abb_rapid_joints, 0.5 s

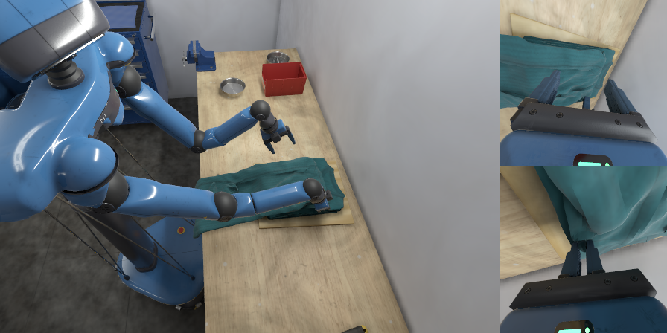R joints -6 47 47 5 -65 5, 793 -119 950, 48 14 -86, -3 99 14, 15. L joints -12 31 104 -3 -107 -77, 643 108 1087, 47 -5 -88, 88 6 46, 85. Torso joints 714. Base. Camera 373 -624 1991, 11 57 -81, 99 -15 3
T_ROB_R: MoveAbsJ [-6.2,46.9,47.4,5.4,-64.5,5.4], vmax, fine, tool0;
T_ROB_R: g_MoveTo 15.1;
T_ROB_L: MoveAbsJ [-11.8,31.0,104.0,-2.6,-107.0,-76.9], vmax, fine, tool0;
T_ROB_L: g_MoveTo 84.6;
Set_torso [713.7];
Set_base [0.0,0.0,0.0];

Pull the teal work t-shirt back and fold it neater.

T_ROB_R: MoveAbsJ [-6.2,46.8,47.2,5.5,-64.2,5.3], vmax, fine, tool0;
T_ROB_R: g_MoveTo 7.5;
T_ROB_L: MoveAbsJ [-11.9,31.1,103.8,-2.6,-106.9,-76.9], vmax, fine, tool0;
Set_base [0.1,0.0,0.0];
